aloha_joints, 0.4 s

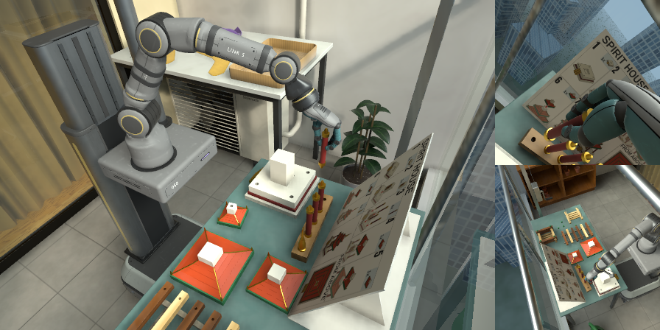R joints -23 22 -8 87 -11 37 22, 581 133 206, 0 -1 -100, 100 0 0, 9, tips 13 27 105, 18 47 106, 3 49 105. Torso joints 466. Camera 784 -498 708, -44 62 -66, 85 52 -8
[-0.396, 0.377, -0.145, 1.512, -0.191, 0.642, 0.389, 0.11, 0.013, 0.027, 0.105, 0.018, 0.047, 0.106, 0.003, 0.049, 0.105, 0.466]

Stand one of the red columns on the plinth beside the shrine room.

[-0.579, 0.285, -0.195, 1.741, -0.372, 0.554, 0.659, 0.00, 0.013, 0.032, 0.103, 0.017, 0.043, 0.104, 0.003, 0.047, 0.104, 0.466]
